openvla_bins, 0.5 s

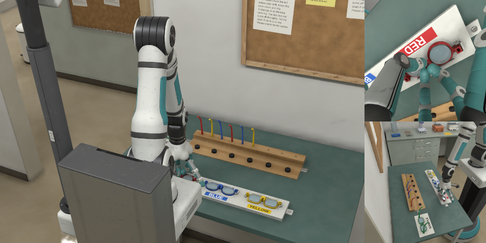R -10 191 1716, 5 83 55, 45 -51 73, 5, tips 0 -9 144, 111 -36 131, 7 9 145, -7 9 144, -110 -36 132. Base. Camera 1146, -5 -83 -55

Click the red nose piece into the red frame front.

128 135 131 128 128 128 26 128 128 128 128 128 128 129 130 128 127 130 129 128 128 128 128 128 128
